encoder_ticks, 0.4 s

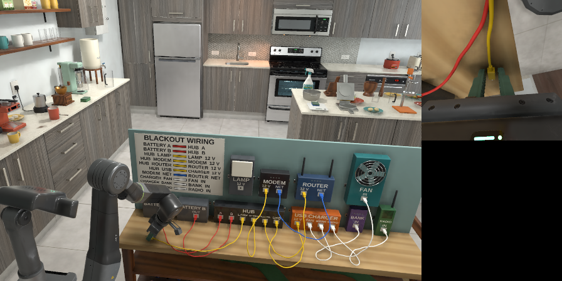R joints 20 23 98 34 65 -110, 434 -72 15, 13 49 -86, -96 26 0, 22. Torso joints 313. Base. Camera -662 -472 983, 91 11 -40, 13 -99 2
2272,2309,3167,2430,2792,791,22,313,0,0,2048

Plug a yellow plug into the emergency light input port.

2271,2310,3168,2428,2790,792,0,313,0,0,2048
